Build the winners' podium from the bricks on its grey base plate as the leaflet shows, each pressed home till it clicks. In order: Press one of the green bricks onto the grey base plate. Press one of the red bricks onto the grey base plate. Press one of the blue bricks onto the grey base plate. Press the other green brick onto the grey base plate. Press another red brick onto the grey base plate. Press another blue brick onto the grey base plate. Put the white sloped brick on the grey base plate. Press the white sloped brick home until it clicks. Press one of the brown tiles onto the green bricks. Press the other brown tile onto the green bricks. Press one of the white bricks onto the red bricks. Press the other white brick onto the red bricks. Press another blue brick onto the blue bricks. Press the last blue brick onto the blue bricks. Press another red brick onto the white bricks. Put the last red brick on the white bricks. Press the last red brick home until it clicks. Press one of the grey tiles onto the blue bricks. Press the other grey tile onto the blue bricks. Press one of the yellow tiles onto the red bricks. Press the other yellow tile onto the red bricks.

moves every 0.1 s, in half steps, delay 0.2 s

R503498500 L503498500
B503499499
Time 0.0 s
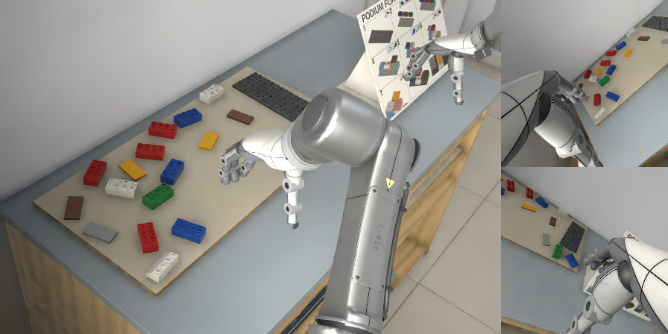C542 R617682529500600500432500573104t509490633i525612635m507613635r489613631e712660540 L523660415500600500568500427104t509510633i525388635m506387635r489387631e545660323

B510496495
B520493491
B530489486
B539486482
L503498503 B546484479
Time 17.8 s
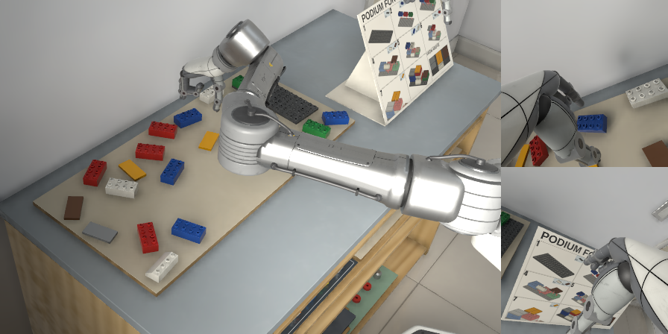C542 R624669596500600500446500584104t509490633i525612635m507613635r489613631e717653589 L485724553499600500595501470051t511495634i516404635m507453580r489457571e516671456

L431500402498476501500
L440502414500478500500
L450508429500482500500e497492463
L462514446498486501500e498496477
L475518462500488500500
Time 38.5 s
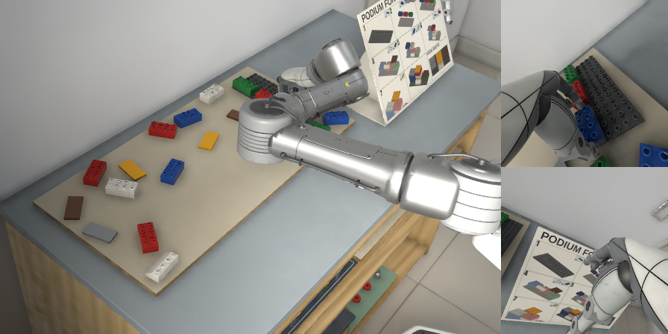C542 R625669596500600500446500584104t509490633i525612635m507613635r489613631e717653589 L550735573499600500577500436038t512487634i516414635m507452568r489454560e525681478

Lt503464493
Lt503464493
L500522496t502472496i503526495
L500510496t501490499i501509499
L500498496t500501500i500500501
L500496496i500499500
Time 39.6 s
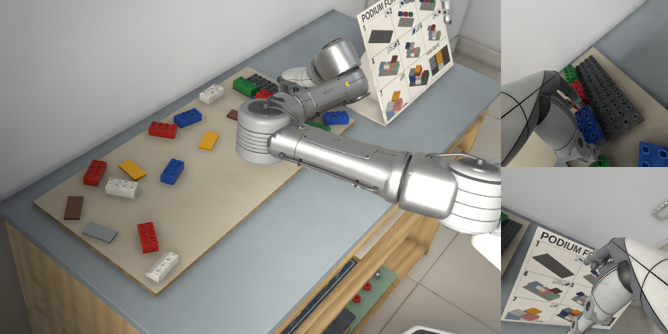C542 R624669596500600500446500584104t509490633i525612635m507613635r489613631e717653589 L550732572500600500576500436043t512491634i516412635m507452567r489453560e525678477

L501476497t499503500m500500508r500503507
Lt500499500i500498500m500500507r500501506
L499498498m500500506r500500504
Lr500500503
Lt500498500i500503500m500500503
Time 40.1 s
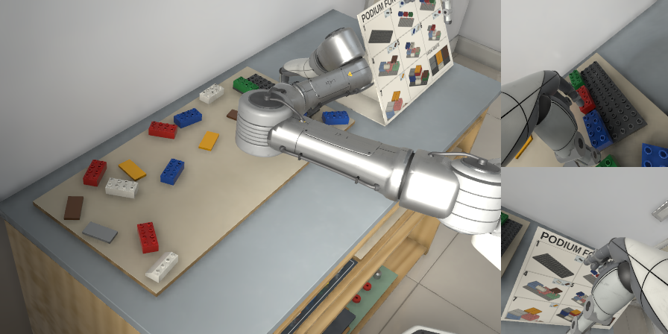C542 R625669596500600500446500584104t509490633i525612635m507613635r489613631e717653589 L550727572500600499576500436051t511495634i516403635m507453578r489456570e525675478

L501500497t501495500i501507500
L502502495t501492500i500509500m500500501r500500501
Lt502490500i500510500
Lt502489500i500511500
Lt502490500i500511500
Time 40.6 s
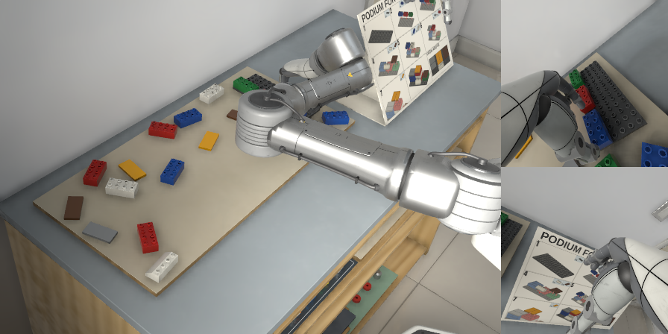C542 R625669596500600500446500584104t509490633i525612635m507613635r489613631e717653589 L551727572500600499576500436036t513486634i516414635m507453580r489456571e525675477

Lt501492500i500511500
Lt501493500i500511500
Lt501493500i500509500
Lt501492500i500504500
Lt500499500i500503500
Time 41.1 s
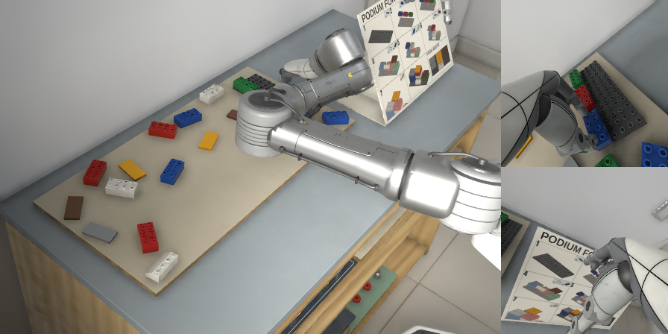C542 R625669596500600500446500584104t509490633i525612635m507613635r489613631e717653589 L551727572500600499576500436017t515474634i516429635m507453580r489456572e525675477

Lt501490497i502513496m500500498r500500498
Lt500500501i500502500m500501500r500501500
Lt500498501m500500501
Lt500500502m500500501r500500501
Lt501491498i501507498m500500499r500499499
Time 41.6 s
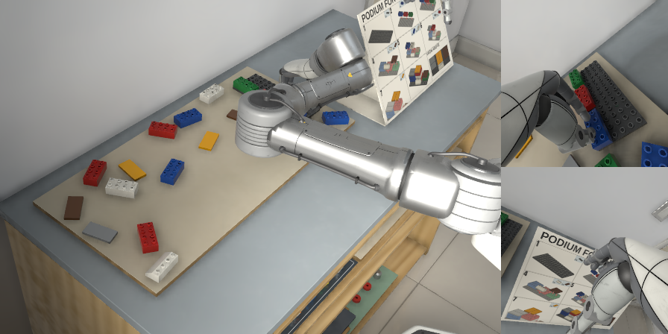C542 R625669596500600500446500584104t509490633i525612635m507613635r489613631e717653589 L551727572500600499576500436009t515469634i517435635m507453580r489457571e525675477

Lt500498500i499499500m500500499r500499500
Lt500501500i499497501
Lm500500501
hold
L499500498
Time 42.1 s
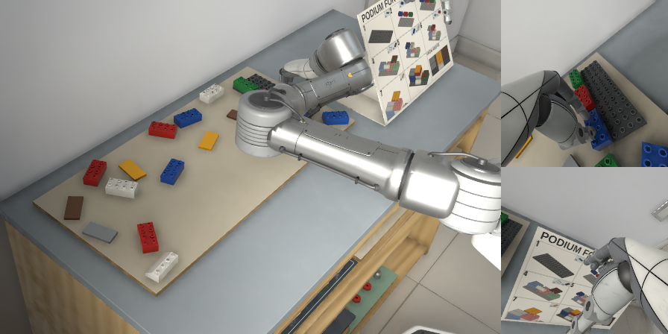C542 R625669596500600500446500584104t509490633i525612635m507613635r489613631e717653589 L551727572500600499576500436008t516466634i516433636m507453580r489456571e525675477

L499510498
L499518498
L497514499
L495504498
L498500494
L502498495
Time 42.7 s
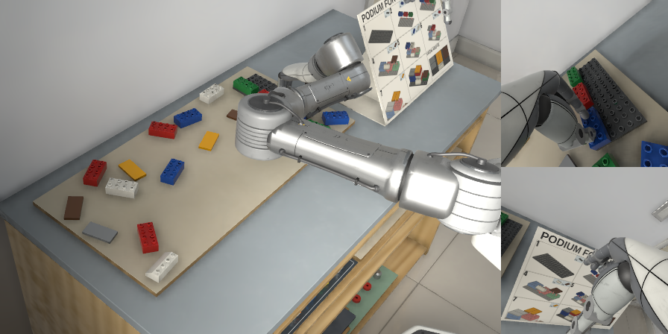C542 R625669596500600500446500584104t509490633i525612635m507613635r489613631e717653589 L550730572500600499576500436008t516467634i516432636m507453581r489456571e524677477

L506498498
hold
L503498501
L499498503
L496498500t500502501
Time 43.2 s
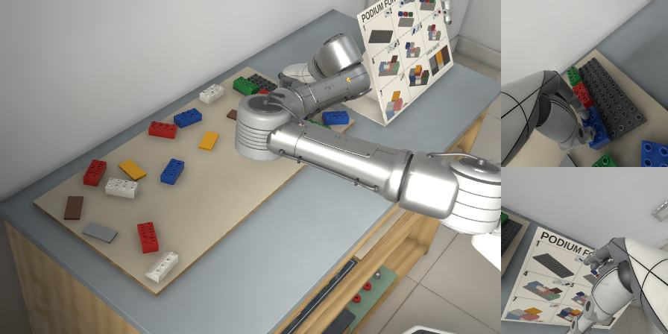C542 R625669596500600500446500584104t509490633i525612635m507613635r489613631e717653589 L550730571500600499576500436007t516465634i516432636m507453581r489456571e525677477

L497498497t500501500
L500500496
L503502497i500499500
L503508497
L501516497
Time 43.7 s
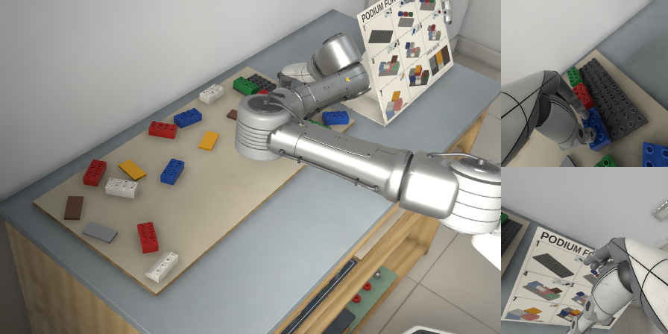C542 R625669596500600500446500584104t509490633i525612635m507613635r489613631e717653589 L550730572500600499576500436007t516466634i516433636m507453581r489456571e525678477

L501522497
L501530497
Lt500502501i500497500
L501530497
L501530497
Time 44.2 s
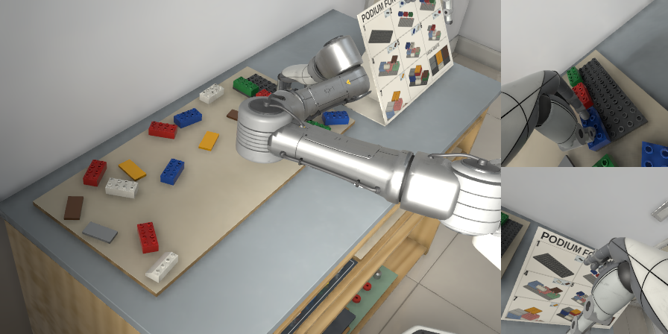C542 R625669595500600500446500584104t509490633i525612635m507613635r489613631e717653589 L550731572499600501577501436006t516466634i517434635m507453581r489456571e525679477

Lt499500500i500501500m500500499
L501524497t500498500i501503500r500500499
L501502497t499500500i500501500
L503474497t499503501i500497501
L503454497t499506501i499495501r500500501e499468503
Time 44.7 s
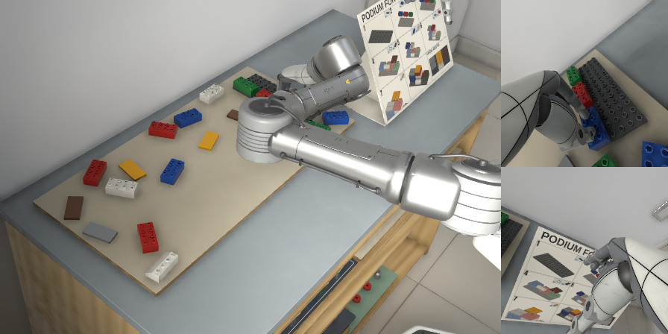C542 R625669596500600500446500584104t509490633i525612635m507613635r489613631e717654589 L550731572500600500576500436006t516465634i517433635m507453580r489456571e525678477

L503446497i499494501
L500466496
hold
hold
hold
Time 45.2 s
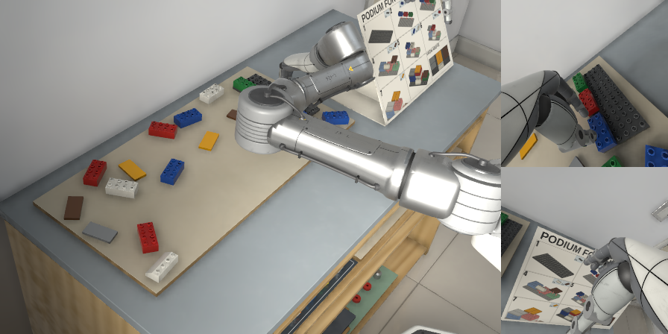C542 R625669596500600500446500584104t509490633i525612635m507613635r489613631e717653589 L550722571500600500576500435014t515470635i516428636m507453580r489456571e524673477

hold
Lt499504501i500494501m500500505
Lt497516502i500481502m499495524
Lt495528501i506469501m498471547
Lt495532498i506469498m498445547
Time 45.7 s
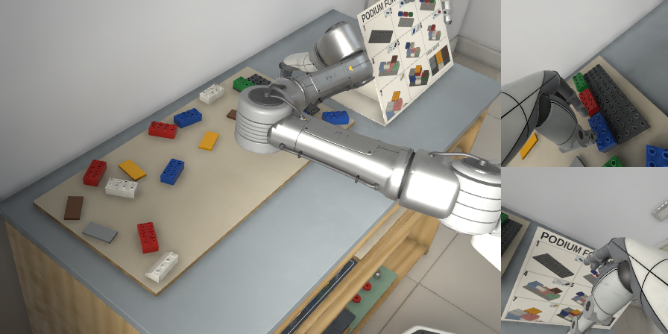C542 R625669596500600500446500584104t509490633i525612635m507613635r489613631e717653589 L550723571500600499576500436023t514476636i516421637m507453588r489456572e524673477

Lt496525496i506478497m499447529
Li505490498m503461508
Lm502482500
Lm502492500
L503496497502502499500t501496501i501502501m500503500
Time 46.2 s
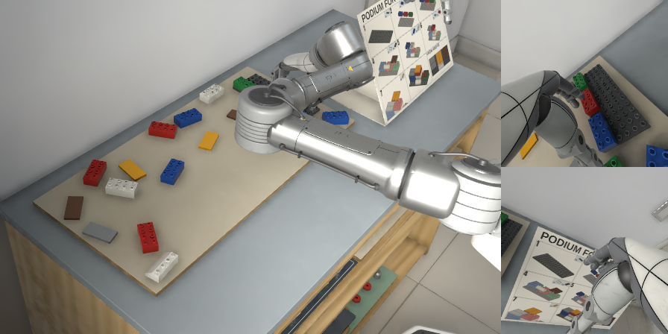C542 R625669596500600500446500584104t509490633i525612635m507613635r489613631e717653589 L550723571500600499576500436104t509509633i524387635m506392635r489456572e524673477

L510488492502522499500t501492501i500504500m500509500
L515482484500542500500t502489501i500508500m500511500
L521484477500550500500t502489500i500509500m500511500
L527490475500554500500t502490500i500510500m500511500
L527494475500554500500t502490500i500510500m500511500
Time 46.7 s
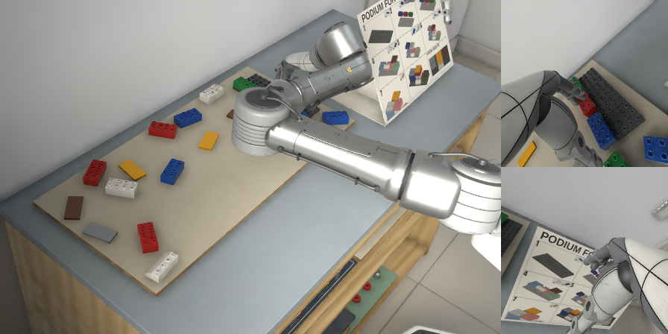C542 R625669596500600500446500584104t509490633i525612635m507613635r489613631e717654589 L552720569500600500562500421088t510501634i525395636m507398635r489456572e521671471

L526496473502552499500t502490500i500511500m500511500e483492460
L526500473501552497500t502489500i500510500m500511500e485490461
L526502473499554498500t502490500i500511500m500506500
L527508475499554498500t501492500i500510500m500505500
L524514478499552498500t500498500i500505500m500504500
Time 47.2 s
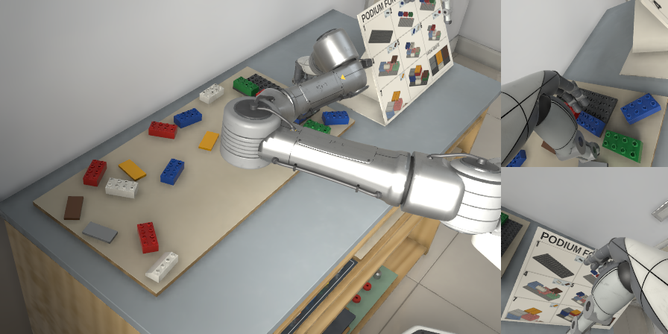C542 R625669596500600500446500584104t509490633i525612635m507613635r489613631e717653589 L560720562499600500512500401052t513483634i525413636m507416635r489456572e517669460

L521520481501552497500t500502500i500501500m500501500
L515526484501554497500t500496499i500503499m500503499r500500499
L511530489500552500500t500499500i500501500m500501500r500501500
L506530493500548500500t500498500i500502500
L503518497499530498500t500493500i500504500m500504500r500500498
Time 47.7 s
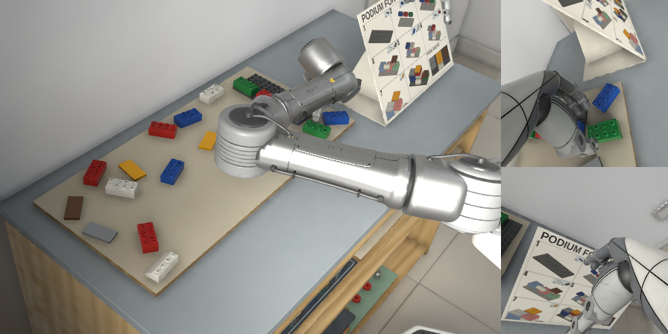C542 R624669596500600500446500584104t509490633i525612635m507613635r489613631e717653589 L565726558499600500463500407042t514478634i525420635m507420635r489456571e516669456

L502504499499510498500t500500501i500499500m500499500r500499500
Lt500501500i500499500m500499500
L501498497r500500501
hold
hold
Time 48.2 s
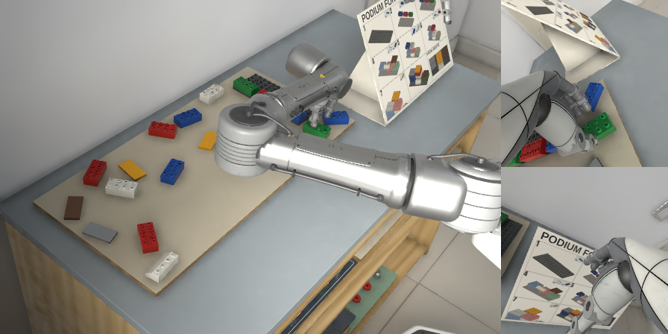C542 R625669596500600500446500584104t509490633i525612635m507613635r489613631e717653589 L565729558500600500451500413042t514478634i526420635m507420635r489456571e516669456

hold
L501516497
L501532497500502500500
L501528497
L502516499
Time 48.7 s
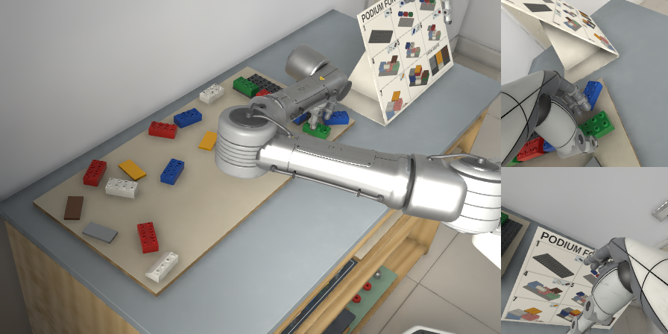C542 R625669596500600500446500584104t509490633i525612635m507613635r489613631e717653589 L565733558500600500450500413042t514479634i526420635m507420635r489456571e516671456

L502506499e501500508
L501500497
hold
hold
Lt500498500i500502500m500501500
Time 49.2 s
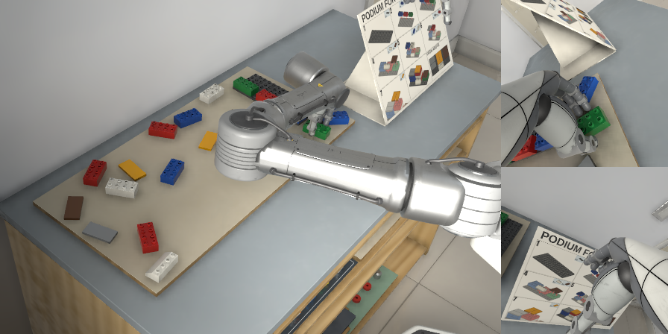C542 R624669596500600500446500584104t509490633i525612635m507613635r489613631e717654589 L565735558500600500450500413042t514479634i526420635m507420635r489456571e516671456

Lt501495500i500505500m500505500
hold
Lt501496500i500505500m500505500
Lt501497500i500505500m500505500
Lt500497500i500505500m500505500
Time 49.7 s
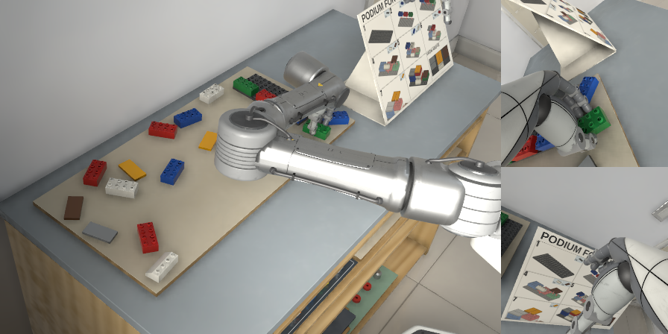C542 R624669596500600500446500584104t509490633i525612635m507613635r489613631e717654589 L565735558500600500450500413032t515473634i526426635m507426635r489456571e516671457

Lt500500501i500505500m500505500
Lt500497499i500501499m500501499
Lt501490498i499503499m500503499r500500498
Lt501484496i499505498m500505498r500500497
L502496499t501484496i499507498m500506498r500500497
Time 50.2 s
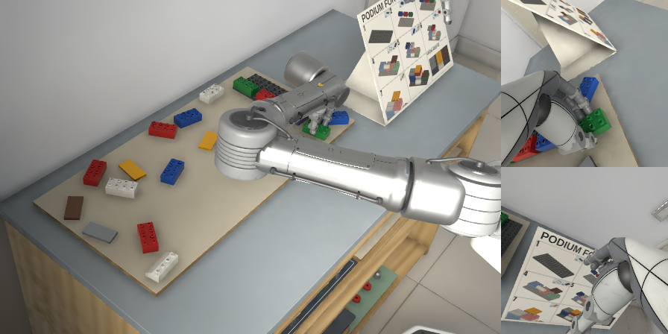C542 R625669596500600500446500584104t509490633i525612635m507613635r489613631e717654589 L565735558500600500450500413029t515473634i526428635m507428635r489456571e516671457

L502484499t501485496i499509498m500508497r500500497
L501470497t501485496r500500497
L495458491t501485496r500500497
L487456482t501485496r500499497
L464466460t501485496r500499497
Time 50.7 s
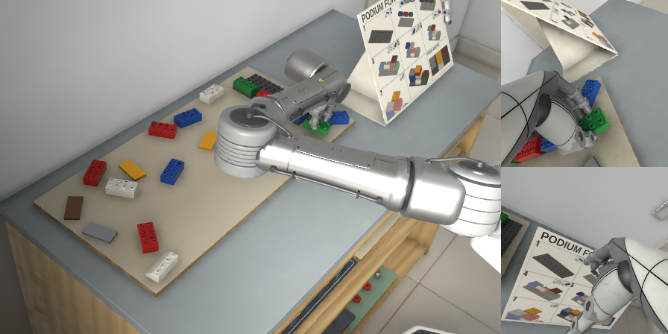C542 R625669596500600500446500584104t509490633i525612635m507613635r489613631e717654589 L564728557500600500450500413027t515471634i526429635m507428635r489456565e516668456

L442482438t501485496r500499497
L431496426t501485496r500499497
L431504426t501485496
L442516438t501485496i499508498r500499498e497488437
L457524454t501485496r500499499
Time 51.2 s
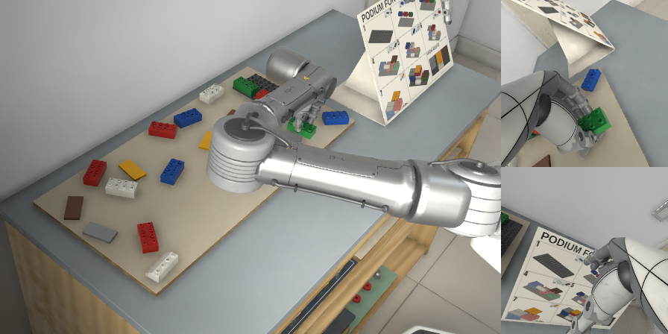C542 R624669596500600500446500584104t509490633i525612635m507613635r489613631e717654589 L548726540500600501450501413027t515472634i526429635m507428635r489454561e513663436

L474532471t501485496
L489534487t501485496
L498530494t501485496
L501522497t501485496
Lt501485496
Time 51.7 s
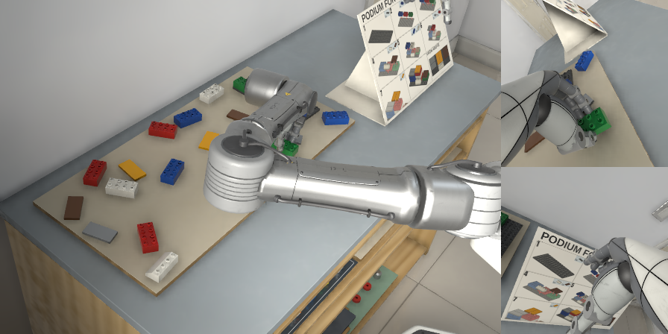C542 R624669596500600500446500584104t509490633i525612635m507613635r489613631e717654589 L543734535500600500450500413027t515472634i526429635m507428635r489454560e513664430

Lt501485496
Lt501485496
Lt501485496
Lt501489497i499506498m499506498
Lt500496499i500502499m500502499
Lt500501500i500499500m500499500
hold
Li500499500m500499500
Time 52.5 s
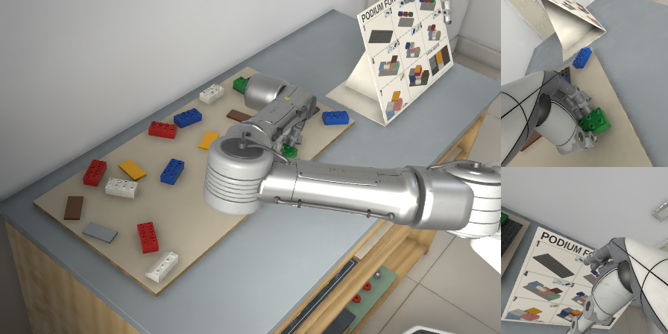C542 R624669596500600500446500584104t509490633i525612635m507613635r489613631e717654589 L543735535500600500450500413029t515473634i526428635m507427635r489454560e513665430

Lt500501500i500499500m500499500
Lt500503500i500497500m500497500
Lt499507500i500493500m500494500r500501503
Lt499506500m500494500r500501506
Lt500503500r500501507
Lr500501506
Lr500501505
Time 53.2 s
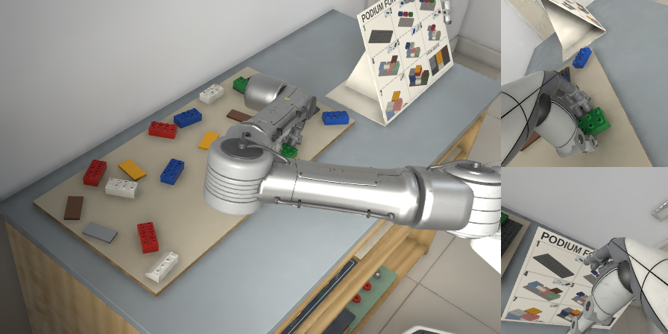C542 R624669596500600500446500584104t509490633i525612635m507613635r489613631e716654589 L543735535500600500450500413043t514479634i526420635m507420635r489455565e513665430

L502494499r500501504
L502476499r500501502
L502460499r500501501
L502468499
hold
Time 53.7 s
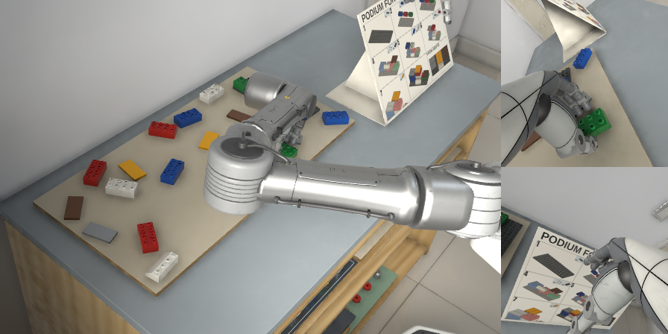C542 R624669596500600500446500584104t509490633i525612635m507613635r489613631e716654589 L543731535500600500450500413043t514479634i526420635m507420635r489456571e513663429

hold
L501498497
L501496497
L502488499
L502480499
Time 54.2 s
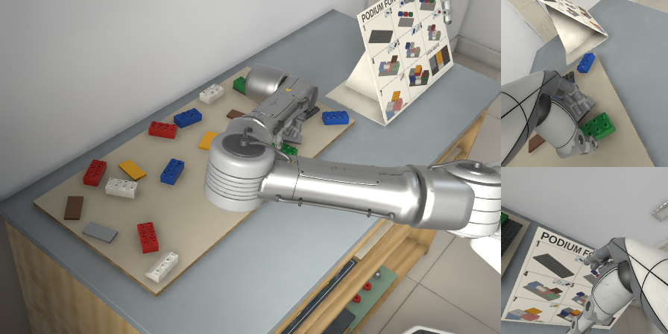C542 R624669596500600500446500584104t509490633i525612635m507613635r489613631e717654589 L543729535500600500450500413043t514479634i526420635m507420635r489457571e513663429

L502484499
hold
hold
hold
hold
hold
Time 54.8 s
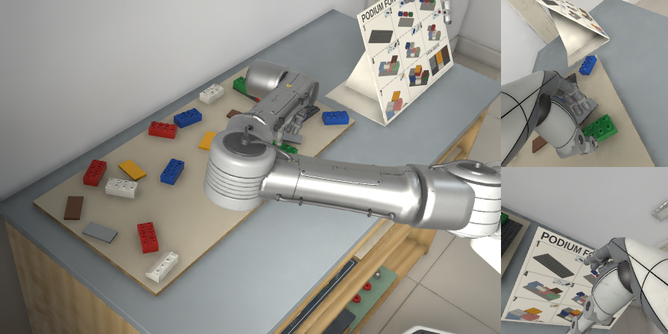C542 R624669596500600500446500584104t509490633i525612635m507613635r489613631e717654589 L543727535500600500450500413043t514479634i526420635m507420635r489457571e513662429

L504498499
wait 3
Lt500501501i500498501m500501500
Lt499507502i498490502m499509496
Lt497518502i495482502m498524478
Lt496526499i493475499m499531458
Lt497523497i494478497m501522453
Li495487497m501508470
hold
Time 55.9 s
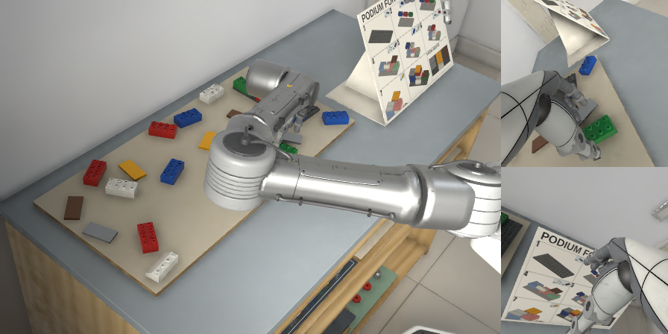C542 R624669596500600500446500584104t509490633i525612635m507613635r489613631e717654589 L543727535500600500450500413062t510501635i520396637m506450603r489457571e513662429

Lm500500496
hold
L502498499500488500500t501494501i500503501
L500498500500466500500t502490501i500507501
L501498502501452502500t502488501i500510501
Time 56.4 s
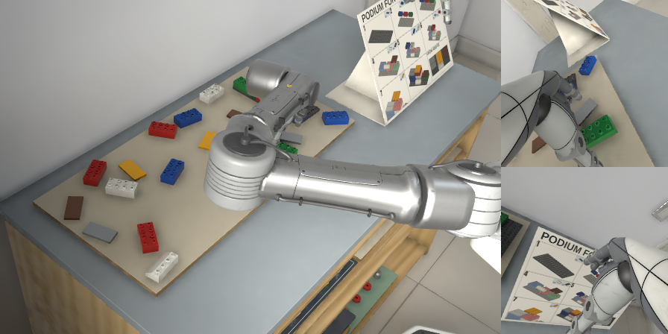C542 R624669596500600500446500584104t509490633i525612635m507613635r489613631e717654589 L543727535500600500453500412072t509509633i516389635m506453580r489457571e513661429

L503498501501448502500t502490500i500510500
L502500499502448499500t501496500i500504500
L502502499502448499500t501498500i500504500
L502502499501448502500t500497500
L503502501501448502500t500491500i500508500m500500498r500500498
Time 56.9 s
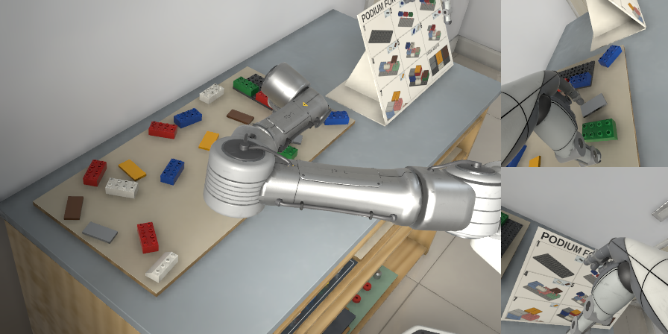C542 R624669596500600500446500584104t509490633i525612635m507613635r489613631e717654589 L543727535500600500494500400053t511496634i516400636m506453580r489457571e513665426

L503502501500448500500t500499500i500501500m501500500r500500501
L502502499500448500500t500502500r500500501
L502502499499450503500m500500501r500500501
L502502499499450503500e499514548
L502502499498448501500t500501500
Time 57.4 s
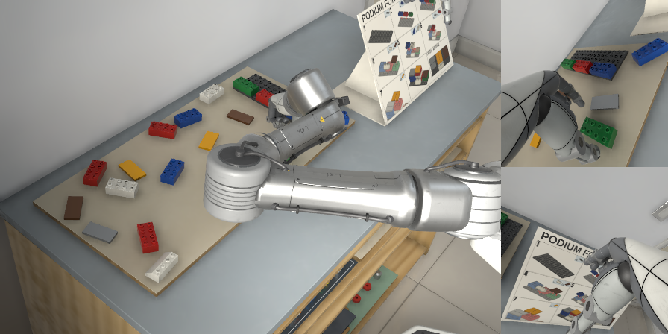C542 R624669596500600500446500584104t509490633i525612635m507613635r489613631e716654589 L543728536501600500542500409049t511493634i516404636m507453580r489457572e513672433

L502504499498448501500
L502502499499448503500
L502502499499448503500
L504500499498460501500
L504500499498480501500
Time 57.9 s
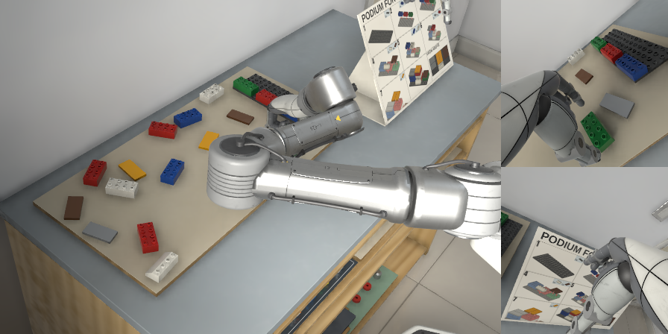C542 R624669596500600500446500584104t509490633i525612635m507613635r489613631e716654589 L543729536500600501582501443050t511494634i516403636m507453580r489457571e514676446

hold
hold
hold
L501516497498504501500
L499530498500506500500
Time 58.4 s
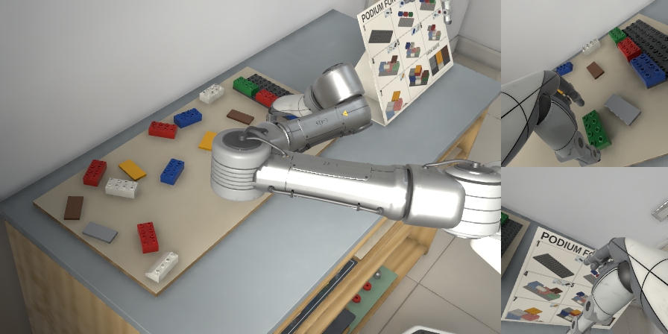C542 R624669596500600500446500584104t509490633i525612635m507613635r489613631e716654589 L543729536500600500587500451050t511494634i516403636m507453580r489457571e514677449

L499528498500504500500
L501516497500502500500
L501508497
L501502497
hold
